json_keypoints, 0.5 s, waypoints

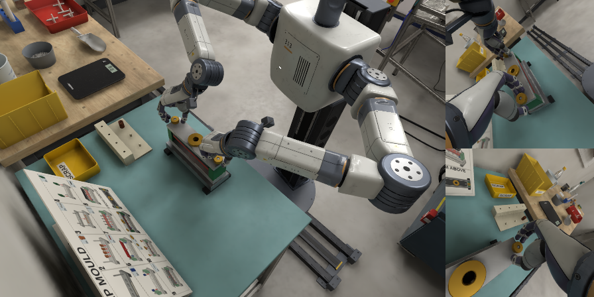R 530 -91 996, -1 0 -100, 72 -69 0, 35, tips 14 20 124, 24 70 125, 6 71 125, -10 41 59, -21 40 53. L 492 115 994, 0 1 -100, -17 98 1, 31, tips 14 -22 124, 24 -68 125, 7 -68 126, -10 -43 56, -22 -42 51. Base. Camera 784 535 1709, -36 -49 -79, -84 54 5
{"right": {"points": [531.3, -91.0, 1115.7, 510.5, -72.3, 995.8, 550.5, -110.4, 995.6], "thumb": [14.5, 20.5, 124.2], "index": [24.2, 70.5, 125.0], "middle": [6.4, 71.0, 125.2], "ring": [-9.6, 41.2, 59.1], "little": [-21.3, 39.7, 52.8]}, "left": {"points": [492.4, 114.2, 1114.4, 487.4, 140.4, 994.7, 496.4, 90.0, 994.2], "thumb": [14.3, -21.9, 124.2], "index": [23.6, -68.1, 125.0], "middle": [6.7, -68.2, 125.6], "ring": [-10.0, -42.7, 56.1], "little": [-21.8, -41.9, 51.3]}, "base": [0.0, 0.0, 0.000]}

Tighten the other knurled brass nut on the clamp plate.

{"right": {"points": [530.2, -91.2, 1115.7, 503.7, -92.3, 995.7, 556.7, -90.3, 995.7], "thumb": [14.5, 22.8, 124.7], "index": [24.2, 70.8, 124.8], "middle": [6.4, 70.7, 125.8], "ring": [-9.6, 40.6, 65.6], "little": [-21.7, 40.4, 57.7]}, "left": {"points": [493.3, 115.0, 1114.1, 471.1, 129.0, 994.2, 513.9, 100.2, 994.0], "thumb": [15.2, -23.3, 124.1], "index": [23.5, -69.9, 124.9], "middle": [6.5, -70.7, 125.6], "ring": [-9.9, -40.8, 64.1], "little": [-21.3, -39.8, 58.0]}, "base": [0.0, -0.2, 0.000]}
